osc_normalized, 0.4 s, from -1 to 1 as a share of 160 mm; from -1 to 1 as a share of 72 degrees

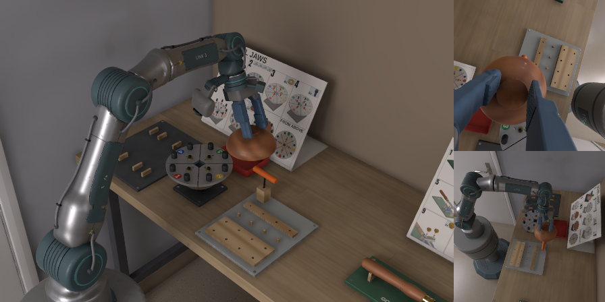R 449 -404 230, -25 -25 -93, -77 64 3, 46. Base. Camera -977 -443 1202, 81 6 -59, 6 -100 -1

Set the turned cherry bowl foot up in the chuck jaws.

[0.038, 0.599, -0.107, 0.000, 0.006, -0.104, 0.20, 0.000, 0.000, 0.000]
